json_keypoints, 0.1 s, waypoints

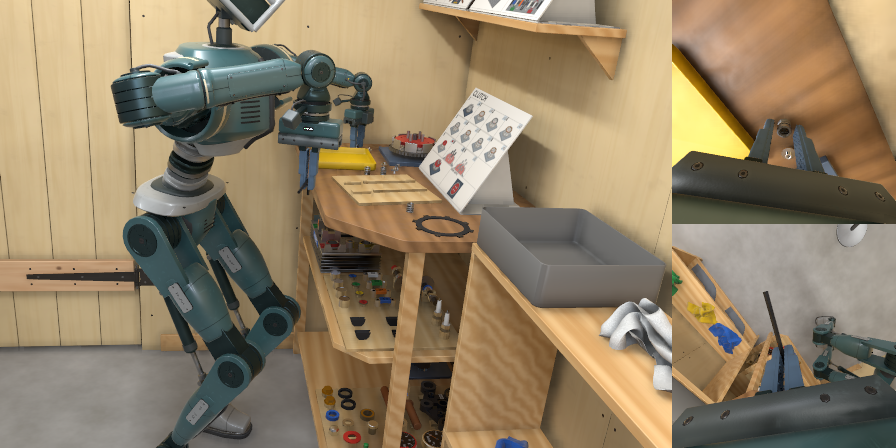R 382 -356 1027, 0 0 -100, -99 -13 0, 4. L 211 646 865, 0 -1 -100, 36 93 -1, 28. Base. Camera 758 -1472 1388, -25 90 -35, 95 30 7
{"right": {"points": [381.7, -355.7, 1146.7, 393.5, -354.6, 1026.7, 369.7, -357.7, 1026.7]}, "left": {"points": [211.1, 646.7, 985.4, 219.6, 667.9, 865.2, 202.3, 623.1, 865.7]}, "base": [0.0, 0.0, 0.000]}

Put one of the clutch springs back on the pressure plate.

{"right": {"points": [381.9, -356.1, 1146.6, 391.9, -355.2, 1026.6, 371.6, -357.9, 1026.6]}, "left": {"points": [210.9, 646.5, 985.9, 214.7, 654.8, 865.8, 207.6, 636.1, 865.9]}, "base": [0.2, -0.1, 0.000]}
